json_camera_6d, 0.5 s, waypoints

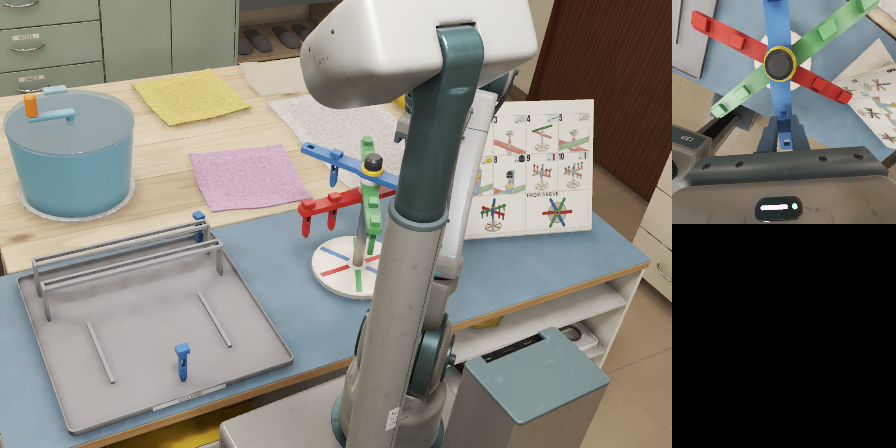R 139 -104 1478, -11 80 60, 47 -49 74, 17. Base. Camera 1901, 10 -79 -60
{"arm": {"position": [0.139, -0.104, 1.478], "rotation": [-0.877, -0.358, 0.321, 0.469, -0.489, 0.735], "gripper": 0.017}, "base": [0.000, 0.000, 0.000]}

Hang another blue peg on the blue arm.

{"arm": {"position": [0.136, -0.084, 1.493], "rotation": [-0.877, -0.358, 0.321, 0.469, -0.491, 0.734], "gripper": 0.000}, "base": [0.000, 0.000, 0.000]}
